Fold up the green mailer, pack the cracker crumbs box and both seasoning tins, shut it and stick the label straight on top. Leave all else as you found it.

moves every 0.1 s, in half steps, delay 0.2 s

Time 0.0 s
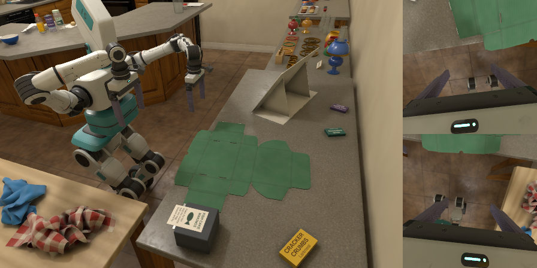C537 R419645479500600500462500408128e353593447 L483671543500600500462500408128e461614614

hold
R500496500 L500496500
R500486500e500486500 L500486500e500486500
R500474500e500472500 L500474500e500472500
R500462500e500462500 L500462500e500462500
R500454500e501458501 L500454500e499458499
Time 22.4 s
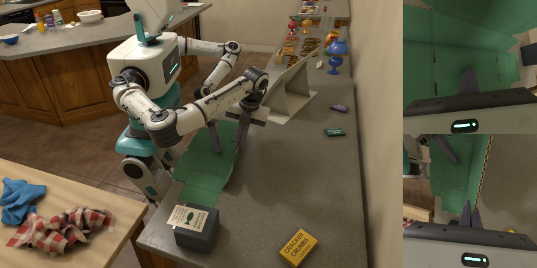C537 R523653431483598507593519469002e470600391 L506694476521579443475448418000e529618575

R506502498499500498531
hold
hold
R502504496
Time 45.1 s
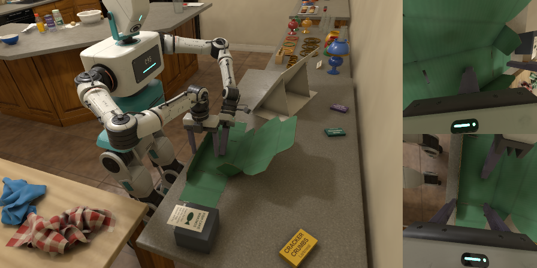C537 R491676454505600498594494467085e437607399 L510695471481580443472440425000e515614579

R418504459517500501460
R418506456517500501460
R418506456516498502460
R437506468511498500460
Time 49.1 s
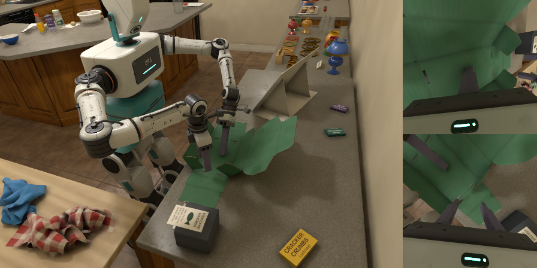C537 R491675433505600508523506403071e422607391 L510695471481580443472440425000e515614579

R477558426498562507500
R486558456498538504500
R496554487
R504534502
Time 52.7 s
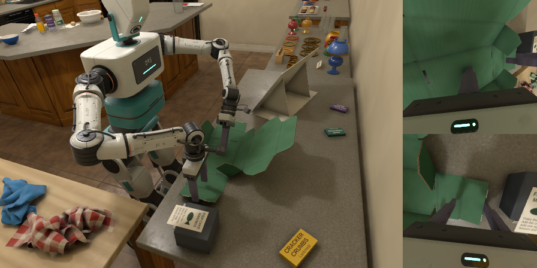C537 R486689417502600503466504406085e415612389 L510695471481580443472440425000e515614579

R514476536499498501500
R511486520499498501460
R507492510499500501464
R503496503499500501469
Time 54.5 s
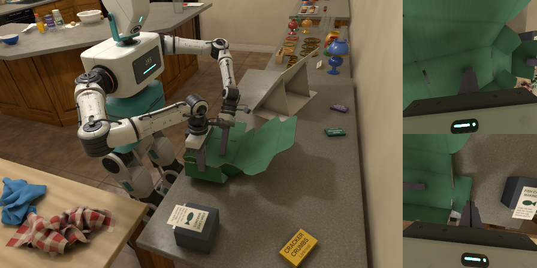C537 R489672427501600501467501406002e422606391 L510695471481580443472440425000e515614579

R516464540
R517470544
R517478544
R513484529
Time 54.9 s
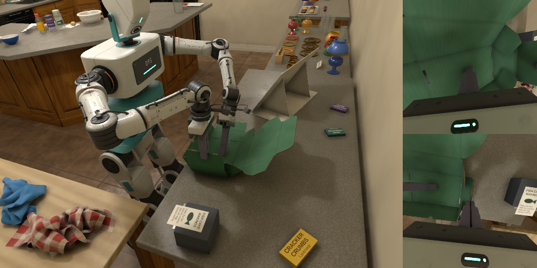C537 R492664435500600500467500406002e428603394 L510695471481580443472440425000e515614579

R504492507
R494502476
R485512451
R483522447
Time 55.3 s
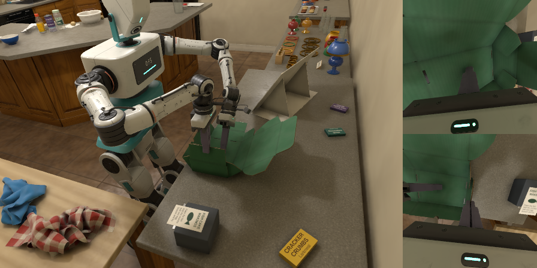C537 R494663439500600500467500406002e433602396 L510695471480580443472440425000e515614579

R486524456499500501528
R494516473
hold
hold
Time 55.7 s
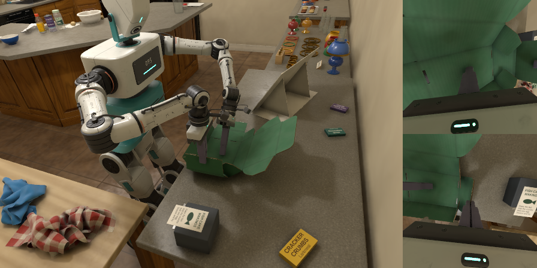C537 R490668430501600501467502406002e425604392 L510695471481580443472440425000e515614579

hold
hold
R501496499 L496524507
R499458493 L498486518e503474509
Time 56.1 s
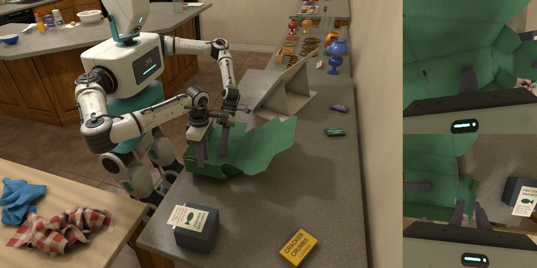C537 R490667429500600500467500406030e425604392 L510695471481580443472440425000e515614579

R500422494500500500490 L497444535507500502500
R516442543 L495420556511500498500
R532490596504500499478e563490532 L490428580519500494500
R539536612520500495500e549516526 L488442593523500492500
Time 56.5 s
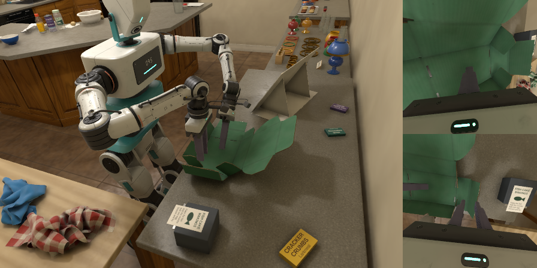C537 R491656429501600500467500406030e425600392 L509687476480582445472442423000e515609582

R536564603533500488481 L486446596523500492500
R530590582533502488500 L477450595523500492500
R525610564522500491500 L470460597526500492500e479448547
R518622549510500496500 L456482593526500492500e479452536
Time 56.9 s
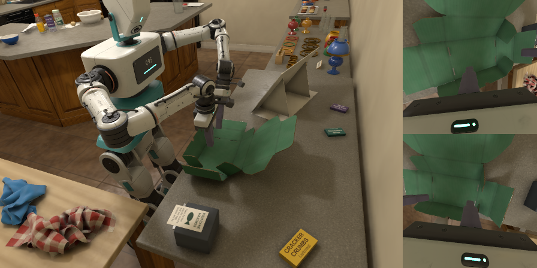C537 R498665452505599516467517407000e434604397 L506674496486590459470457415000e513594594

R512620536 L436502587524500494500
R505590520 L425514581524500494500
R503556506 L428518573521500494500
R501538499500500497500 L455512545513500496500
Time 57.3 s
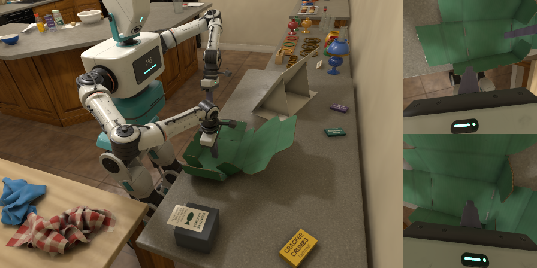C537 R502692462507597522467524408000e438619401 L493672518493597477468476408000e508584604

R499534499 L484504515
R499524499
Re501502501
L503502500501502501500
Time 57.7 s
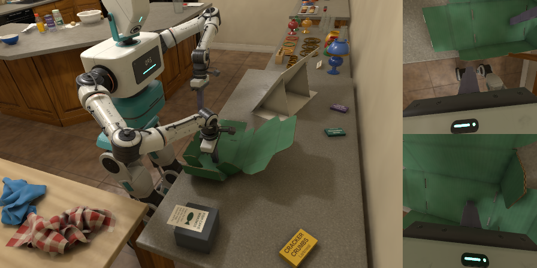C537 R502696462509597523468524408000e437621401 L487673524495598483468482407000e507583605

hold
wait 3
L503502497
L504502496
hold
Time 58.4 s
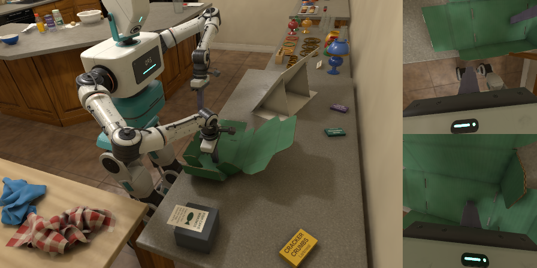C537 R502696462509597523468524408000e437621401 L487673524494598483467482407000e507583604

hold
hold
R499524499 L501530501e504506493
R499528499 L503560506
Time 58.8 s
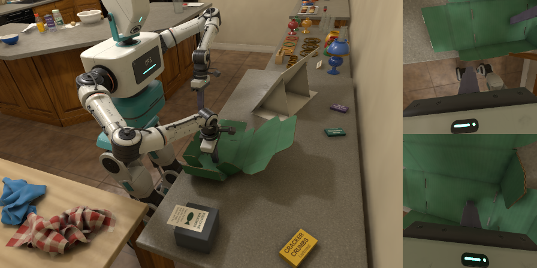C537 R502696462509597523468524408000e437621401 L487673523494598483467482407000e508583604

L504570507
L510564505
L536538491
L561510481
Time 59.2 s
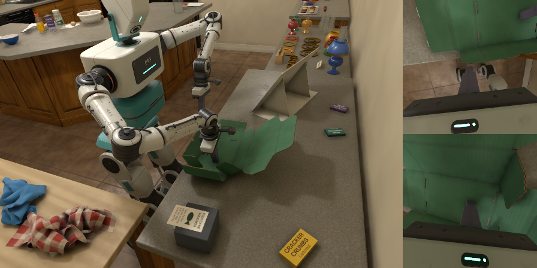C537 R502696462509597523468524408000e437621401 L487685525494598483467482407000e509588602

L563488477
L555480476e502484484
L545476466
L537474455
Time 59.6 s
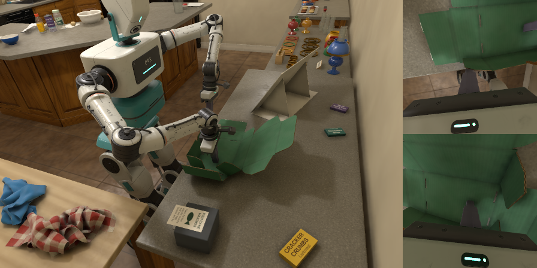C537 R502696462509597523468524408000e437621401 L498686521494598483467482407000e510591601

L522478441
L509482434
L496490438
L486498447500500500500
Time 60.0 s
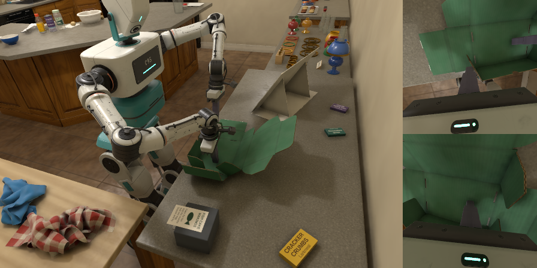C537 R502696462509597523468524408000e437620401 L504681511494598484467482407000e512588593

L475504452e503494448
L466510458
L463514466
L461518476
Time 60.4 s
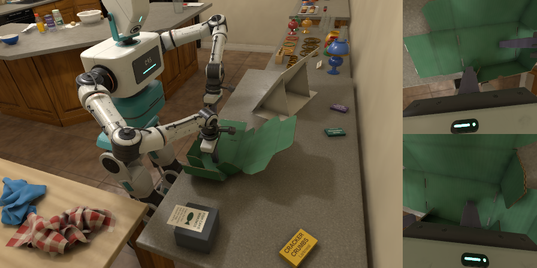C537 R502696462509597523468524408000e437621401 L500681499494599484467483407000e514587581

L475514488
L499502496499498501500
L543480493494490500500
L581464490489480500500
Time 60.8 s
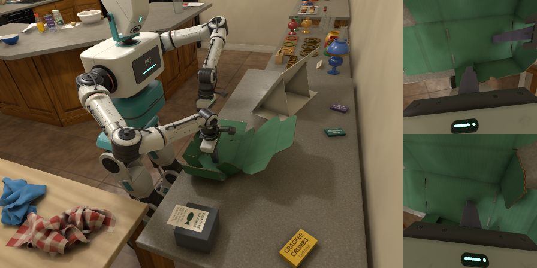C537 R502696462509597523468524408000e437621401 L493683495494598484467483407000e514588573

L593466506484474501500e496496564
L592478529484472501500e493500578
L585494552486474500500e489512590
L578508566486474500500e481516597
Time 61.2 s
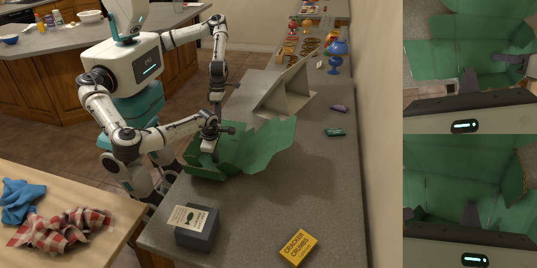C537 R502696462509597523468524408000e437620401 L512676497498596473484473405000e513587586

L583516559486474500500
L595518543486474500500
L602518527486474500500
L606520516486476500500
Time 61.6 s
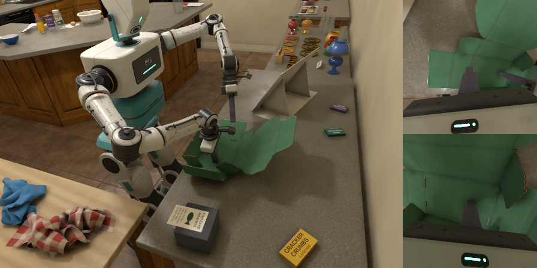C537 R502696462509597523468524408000e437621401 L527678509504593463500463407000e510590601

L603528499490482498500e510528482
L594536478494488500500e518524455
L565542447
L528544433
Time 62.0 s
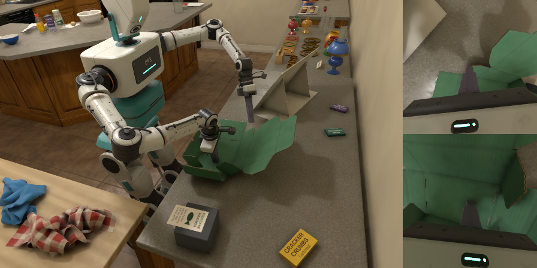C537 R502696462509597523468524408000e437621401 L550683511510589456515455412000e510597604

L469526466
L423504512
L420488526e486466546
L430492516505502506500
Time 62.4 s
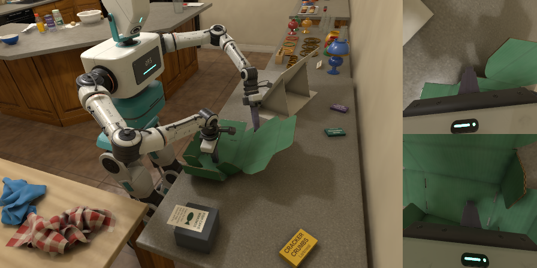C537 R502696462509597523468524408000e437621401 L549687503513588455516453413000e512600597

L453478494506502503500
L455470484507502504500
L459472470508502506500
L463478455508502506500
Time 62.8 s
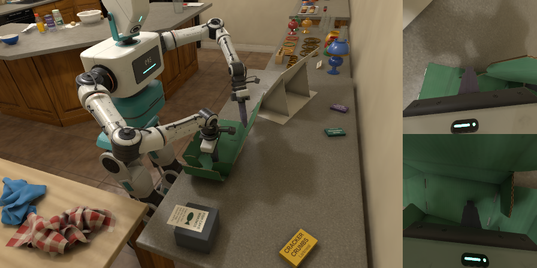C537 R502696462509597523468524408000e437620401 L536682504510590459516457411000e511594599

L471488442508502506500
L479498437507502504500e511486427
L491510435504500504500e510498425
L503518439503500503500
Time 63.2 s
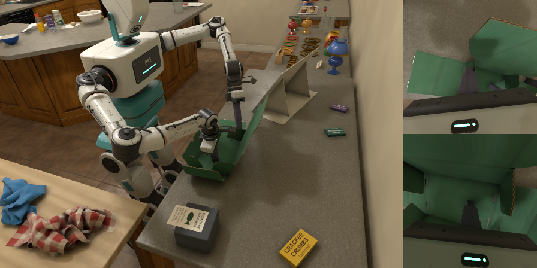C537 R502696462509597523468524408000e437620401 L530679495507593464516463409000e513591591

L513524449
L517526462
L512518478500500500500
L502502496
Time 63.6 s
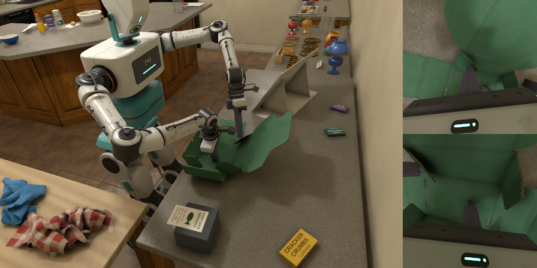C537 R502696462509597523468524408000e437621401 L531683483505594466517465408000e515593576

L477466516
L455436537500502500517
L451442565507512499500e488450560
L457468589514522500540e487464565
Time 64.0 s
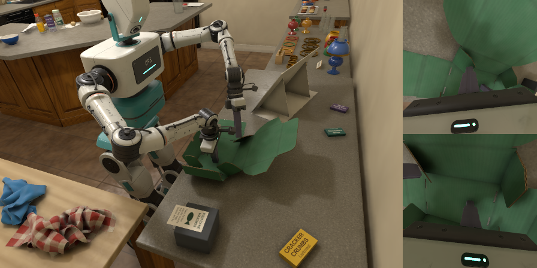C537 R502696462509597523468524408000e437621401 L527679484506594466517465408000e515592576

L472500605520530501500e487482565
L488522610524536499540
L508540608524536499523
L524554601524536499526
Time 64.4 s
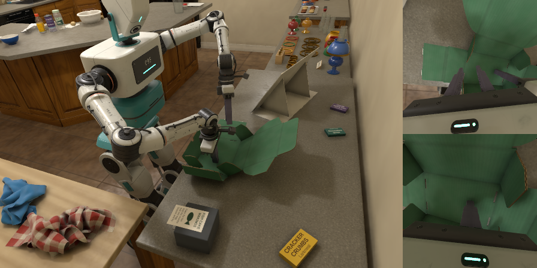C537 R502696462509597523468524408000e437621401 L519673504502597475499475403050e512584590

L532562599524536499500
L534562589521534499500e498516518
L522560553513520499500
L507554513
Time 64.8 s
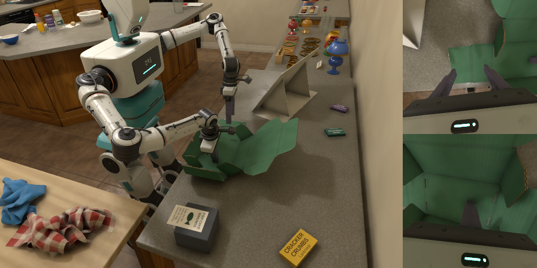C537 R502696462509597523468524408000e437621401 L525686528498600493469493405085e511589599

L500536497503502500500
hold
hold
hold
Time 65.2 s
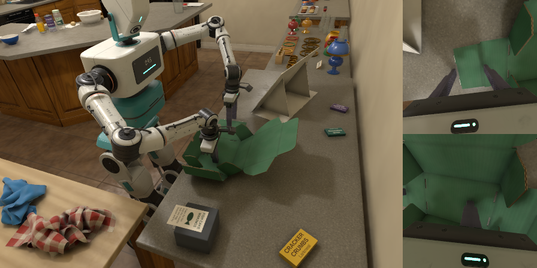C537 R502696462509597523468524408000e437621401 L525694530498600496466496406085e512593598

L499512499500498500500
L494522497
R500528500 L493518493
R500528503 L495508486
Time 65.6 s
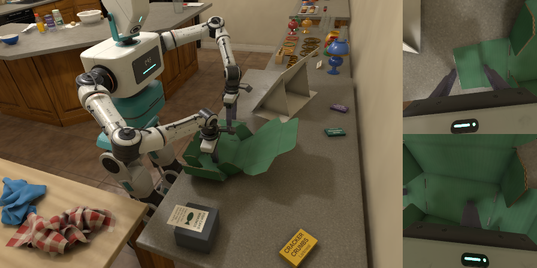C537 R502696462509597523468524408000e437621401 L525695530499600496467496406085e512593597

R503528506 L496504484
R503528509 L496500481
L496492481
L496482481
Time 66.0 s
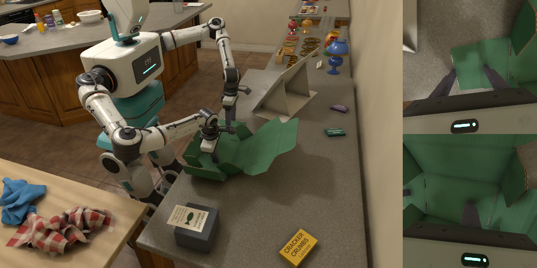C537 R502696462508597522468523408000e438621402 L524696529499600497467497406086e512594595

L494470479
L492462474
L490460466
R501528507 L489464461e499478487
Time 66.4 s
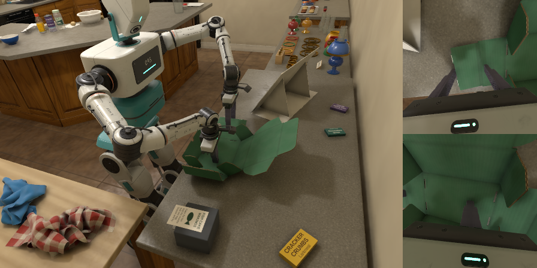C537 R502696462508597521468523408000e438620402 L524691528499600499467498406087e512592595

L486468456
R501528504 L487476457
R500528503 L494480476
R500528500 L503490503
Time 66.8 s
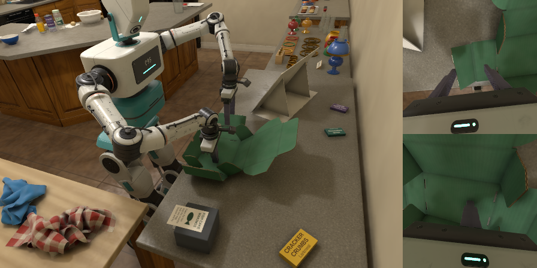C537 R502696462508597521468523408000e438621402 L522683523500600499467499405087e512587592

L517528539
L525564562
L516574543
L505560509e504522499
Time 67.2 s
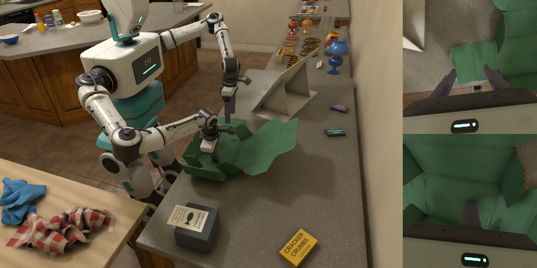C537 R502696462509597522468524408000e437621401 L524687529498600496467496406085e511590599

L500534489
L498512483
L496494484
L498480486
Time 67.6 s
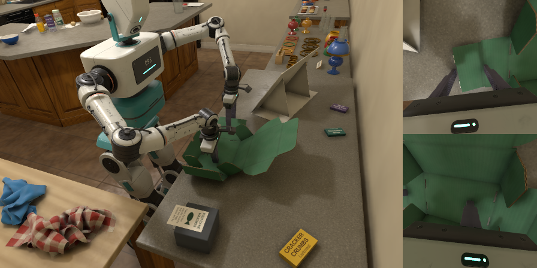C537 R502696462509597523468524408000e437621401 L524695530498600496467496406085e512593598

L496466479
L493456469500500500495
L490456460
L487464457500500500469
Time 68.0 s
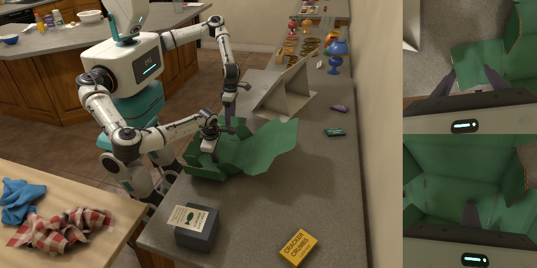C537 R502696462508597522468524408000e437621401 L523689527499600497467496406086e512591596

L491476467
L496484479503500500460
L500492489504500499500
L502496496504500499480
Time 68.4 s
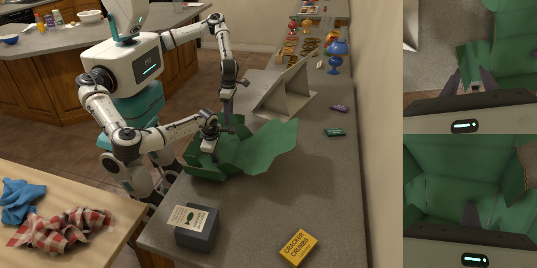C537 R502696462509597523468524408000e437621401 L521682520499600498467498406045e512587591

L504498504e499492499
L505498509499500501486e497492508
L504500507499500501500
hold
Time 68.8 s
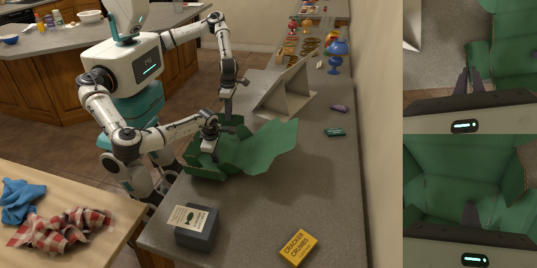C537 R502696462509597523468524408000e437621401 L521680520500600501467501406005e512585588

L502502496
hold
hold
L502488496
L500474494
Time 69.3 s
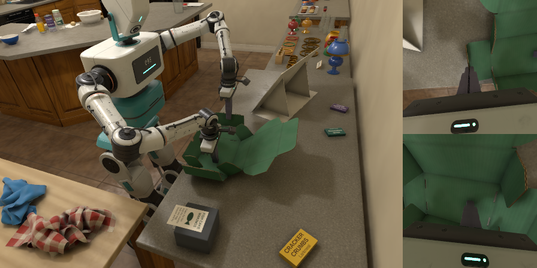C537 R502696462509597522468524408000e437621401 L521680521500600500467500406002e512585590

L498464489
L496460484
L495458477
L492460471
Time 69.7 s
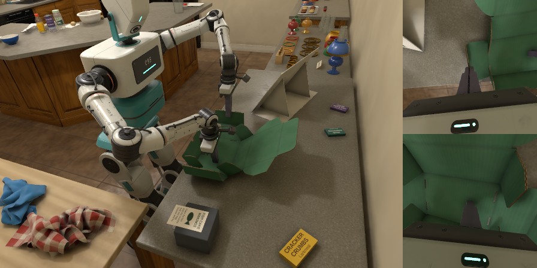C537 R502696462508597523468524408000e437621401 L520674519500600499467499406002e511582590

L491462464
L489466459
L486470453e497480453
R499528499 L486472453e496480455
